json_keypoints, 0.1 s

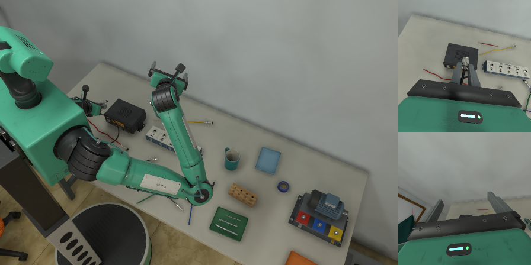R 495 -182 1518, 71 63 -31, 54 -77 -34, 110. L 387 221 1087, 72 19 -67, 26 -97 1, 16. Base. Camera -119 -868 2388, 45 39 -81, 68 -74 2
{"right": {"points": [410.0, -257.9, 1555.4, 459.7, -131.8, 1540.1, 529.8, -231.8, 1495.6]}, "left": {"points": [300.9, 198.7, 1166.7, 392.0, 204.1, 1086.7, 382.5, 238.9, 1086.4]}, "base": [0.0, 0.0, 0.000]}

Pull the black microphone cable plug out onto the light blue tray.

{"right": {"points": [409.7, -257.1, 1555.5, 459.4, -130.9, 1540.2, 529.6, -230.9, 1495.8]}, "left": {"points": [300.7, 199.3, 1166.7, 389.7, 212.4, 1086.7, 384.5, 231.7, 1086.5]}, "base": [0.4, -1.4, 0.000]}
